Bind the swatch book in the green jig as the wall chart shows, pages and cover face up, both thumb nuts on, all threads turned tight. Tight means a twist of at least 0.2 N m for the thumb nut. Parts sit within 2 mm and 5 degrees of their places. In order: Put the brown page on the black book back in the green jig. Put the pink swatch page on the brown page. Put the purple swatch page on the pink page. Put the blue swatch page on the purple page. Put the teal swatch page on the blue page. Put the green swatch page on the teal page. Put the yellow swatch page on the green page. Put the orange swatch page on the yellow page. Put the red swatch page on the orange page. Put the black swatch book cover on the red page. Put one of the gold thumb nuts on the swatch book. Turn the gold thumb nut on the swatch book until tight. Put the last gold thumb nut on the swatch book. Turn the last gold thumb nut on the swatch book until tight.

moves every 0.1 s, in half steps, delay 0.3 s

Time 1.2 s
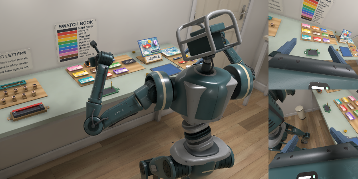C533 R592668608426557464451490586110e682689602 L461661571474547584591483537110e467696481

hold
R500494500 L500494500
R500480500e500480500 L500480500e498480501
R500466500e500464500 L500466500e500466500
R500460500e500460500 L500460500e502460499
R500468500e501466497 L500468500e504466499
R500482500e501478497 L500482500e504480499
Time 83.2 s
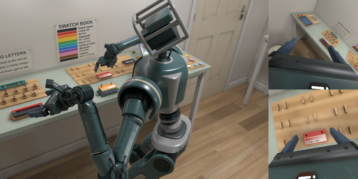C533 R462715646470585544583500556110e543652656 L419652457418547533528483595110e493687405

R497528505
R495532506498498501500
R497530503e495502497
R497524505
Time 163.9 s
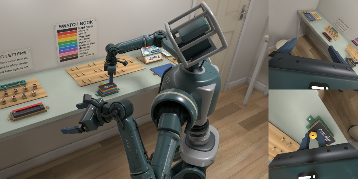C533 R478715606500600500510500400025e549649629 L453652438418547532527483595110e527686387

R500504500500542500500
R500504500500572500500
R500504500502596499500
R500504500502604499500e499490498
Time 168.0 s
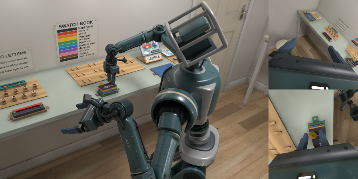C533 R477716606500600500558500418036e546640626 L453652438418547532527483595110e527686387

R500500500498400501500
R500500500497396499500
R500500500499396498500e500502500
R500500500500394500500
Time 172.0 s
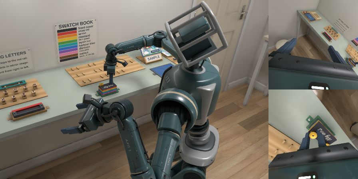C533 R478716606500600500502500400025e548649629 L453652438418547532527483595110e527686387

R500504500502606499500
R500504500503608501500e499490498
R500504500503606501500
R500504500500606500500
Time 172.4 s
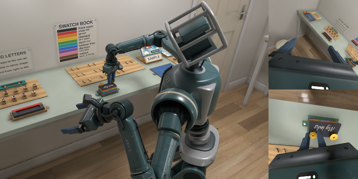C533 R478716606500600500433500426025e548649628 L453652438418547532527483595110e527686387

R500504500500606500500
R499504498503606501500
R499504498503606501500e499490498
R499504498501604502500
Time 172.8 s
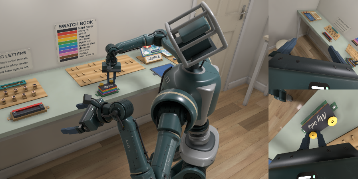C533 R478716606500600500400500497025e548647628 L453652438418547532527483595110e527686387

R500504500501604502500
R498504501501606502500
R498504501503606501500
R498504501503606501500e497490497
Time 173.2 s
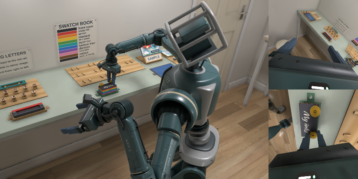C533 R478716606500600500428500570025e548646628 L453652438418547532527483595110e527686387

R498504501503606501500
R498504501502606499500
R500502500502606499500
R500502500503606501500
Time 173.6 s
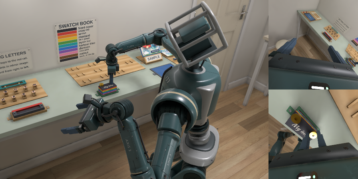C533 R478716606500600500491500600025e548645628 L453652438418547532527483595110e527686387

R500502500503606501500e494488495
R500502500502606499500
R500502500502604499500
R498502501502604499500
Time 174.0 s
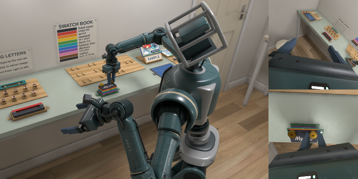C533 R478716606500600500565500576024e548644628 L453652438418547532527483595110e527686387

R500502500502604499500
R500502500502604499500
R500502500502604499500e496488495
R500502500500602500500
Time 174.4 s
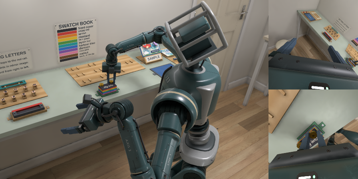C533 R478716606500600500600500505024e547642627 L453652438418547532527483595110e527686387

R500502500500568500500
R500502500500528500500
hold
hold
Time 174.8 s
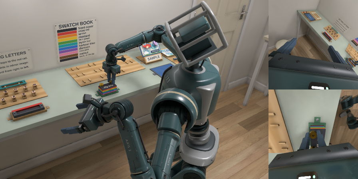C533 R478716606500600500567500426024e547640626 L453652438418547532527483595110e527686387

R500502500500498500511
hold
hold
hold
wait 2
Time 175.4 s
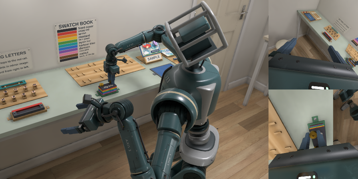C533 R478716606500600500557500418024e547640626 L453652438418547532527483595110e527686387

hold
R500498500500488500500
R500498500500470500500
R500500500500442500500
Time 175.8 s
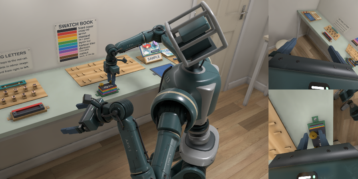C533 R478716606500600500557500418035e547640626 L453652438418547532527483595110e527686387

R500500500500414500500
R500500500500402500500
R500500500500398500500e498506501
R500500500497398499500
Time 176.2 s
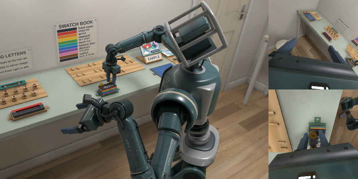C533 R478716606500600500576500434035e547641626 L453652438418547532527483595110e527686387

R498498501497398499500
R500500500500398500500
R500502500500398500500e500500500
R500500500498398501500
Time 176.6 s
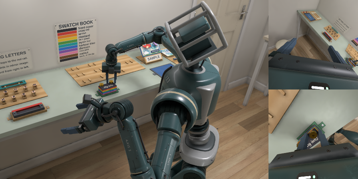C533 R478716606500600500599500515035e547642627 L453652438418547532527483595110e527686387

R500498500498398501500
R500500500499398498500
R500500500499398498500
R500500500498398501500
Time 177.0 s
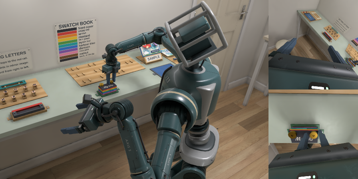C533 R477716606500600500567500574035e547643627 L452652438418547532527483595110e527686387

R501502502498398501500
R500500500500398500500e500500500
R500500500499398498500
R500500500499398498500
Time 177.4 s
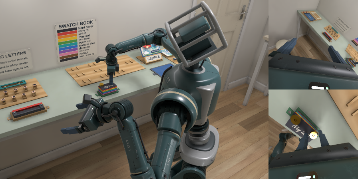C533 R478716606500600500485500599035e548646628 L453652438418547532527483595110e527686387

R500500500498398501500
R500500500498398501500
R500500500499398498500
R500500500499398498500e497502499
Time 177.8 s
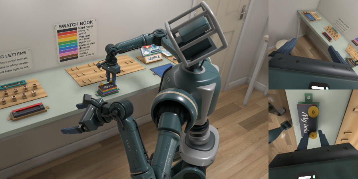C533 R478716606500600500420500560035e548646628 L452652438418547532527483595110e527686387

R500500500498398501500
R500500500498398501500
R500500500499398498500
R500500500499398498500e495498497
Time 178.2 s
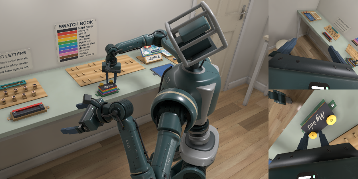C533 R478716606500600500401500486035e548648628 L452652438418547532527483595110e527686387

R500500500500400500500
R500500500500432500500
hold
R498500501500496500500
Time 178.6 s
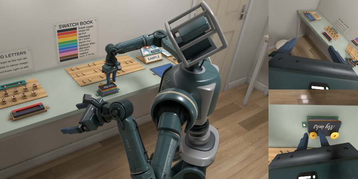C533 R478716606500600500440500420035e548648628 L452652438418547532527483595110e527686387

R500500500500500500476
hold
R500500500
hold
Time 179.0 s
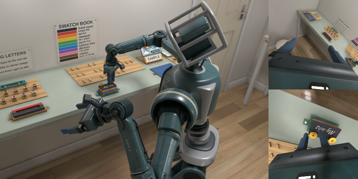C533 R478716606500600501458501409035e548649628 L453652438418547532527483595110e527686387

hold
R500500500500512500500
R500502500500530500500
R500502500500556500500
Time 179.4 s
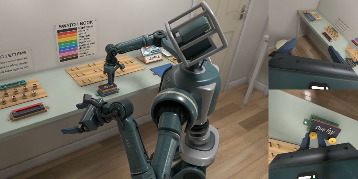C533 R478716606500600501458501409024e548649628 L453652438418547532527483595110e527686387

R500502500501580502500
R500502500501592502500
R500502500500596500500e499490498
R500502500500596500500
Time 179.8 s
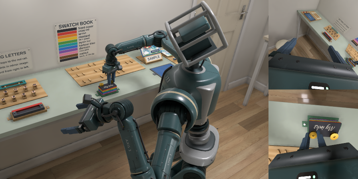C533 R478716606500600500431500427024e548649628 L453652438418547532527483595110e527686387

R500502500503596501500
R500502500503596501500
R500502500502596499500
R500502500500596500500
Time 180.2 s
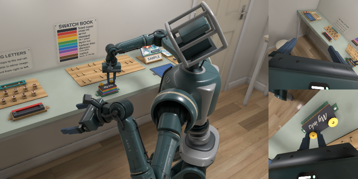C533 R478716606500600500400500492024e548647628 L453652438418547532527483595110e527687387

R500502500501596502500
R500502500503596501500e497488497
R498502501502596499500
R498502501500596500500
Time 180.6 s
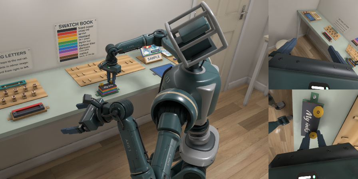C533 R478716606500600500416500554024e548647628 L453652438418547532527483595110e527686387

R498502501501596502500
R500502500503596501500
R500502500503594501500
R500502500501564502500
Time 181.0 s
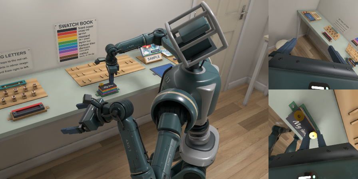C533 R478716606500600500482500598024e548646628 L453652438418547532527483595110e527686387

R500502500500526500500
hold
hold
R498502501500522500500e497492497
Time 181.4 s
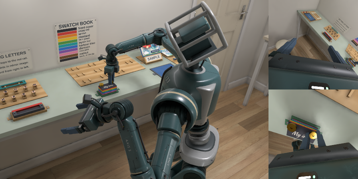C533 R478716606500600500535500594023e548645628 L453652438418547532527483595110e527686387

R498502501500544500500
R498502501502552499500
R498502501502552499500
R498502501501554502500
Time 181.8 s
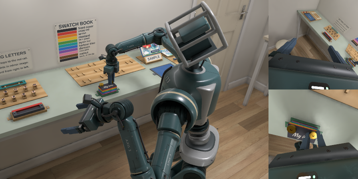C533 R478716606500600500548500588023e548645628 L453652438418547532527483595110e527686387

R498500501501552502500
R498500501500540500500
R500500500500484500500
hold
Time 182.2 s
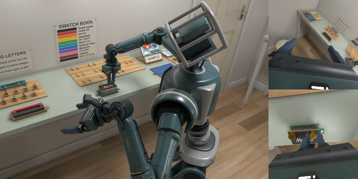C533 R478716606500600500574500567023e547644627 L453652438418547532527483595110e527686387

hold
hold
hold
R500500500500498500523
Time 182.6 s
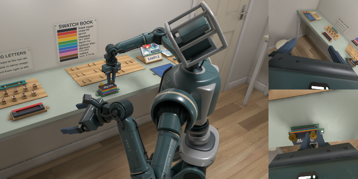C533 R478716606500600500576500564023e548644628 L452652438418547532527483595110e527686387

hold
hold
R500500500
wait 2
R500488500
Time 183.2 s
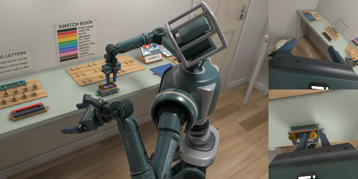C533 R478716606500600500576500565039e548644627 L453652438418547532527483595110e527686387

R502464499
R506444498502500508500
R511438494509500520500
R513444494512500530500
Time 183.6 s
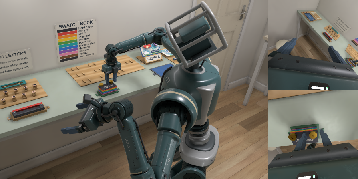C533 R478715606500600500576500565046e548644628 L452652438418547532527483595110e527686387

R517452495513500534500
R521458493513500534500
R524462490513498534500e560486519
R528464489510498531500
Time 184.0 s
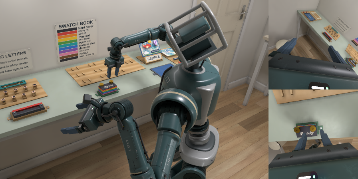C533 R480703605486599506575507565046e556638631 L453652438418547532527483595110e527686387

R528468489508500525500
R522476491505500515500
R509488495502500506500
hold
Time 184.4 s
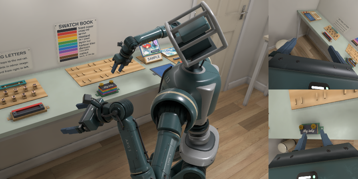C533 R485694603462591515572519567046e570636635 L453652438418547532527483595110e527686387

hold
hold
hold
hold
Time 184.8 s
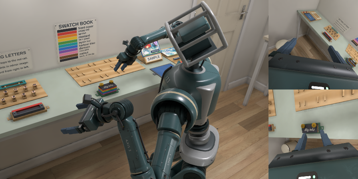C533 R488691602455588517570523567046e574636636 L453652438418547532527483595110e527686387

R502502499
hold
hold
hold
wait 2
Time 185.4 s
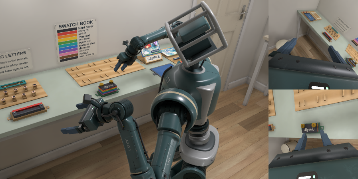C533 R488691602455588517570523567046e574636636 L453652438418547532527483595110e527686387

hold
hold
hold
hold
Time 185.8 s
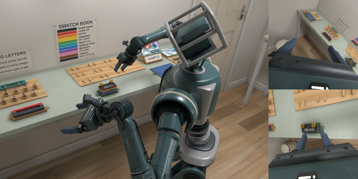C533 R488691602455588517570523567046e574636636 L453652438418547532527483595110e527686387

hold
hold
hold
hold
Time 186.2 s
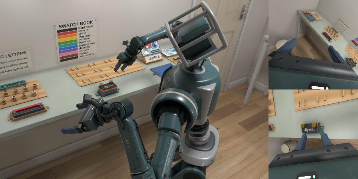C533 R488691602455588517570523567046e574636636 L453652438418547532527483595110e527686387

done
